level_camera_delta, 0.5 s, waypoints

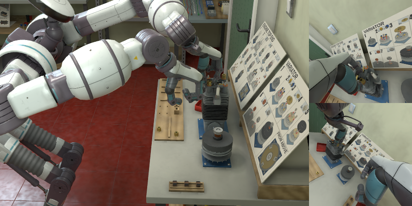R 91 610 1066, 0 100 0, 96 0 29, 9, tips 24 37 133, 26 79 135, 9 54 93. L 202 652 1330, 4 100 3, -85 5 -53, 3, tips 14 -43 153, 33 -76 154, 9 -56 87. Base. Camera 896, -1 49 87, 100 1 0

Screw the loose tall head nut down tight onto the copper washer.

R500500500500500500501t500500500i500500500m500500500 L500500500500500500497t510491498i492510498m500500500 B500500500
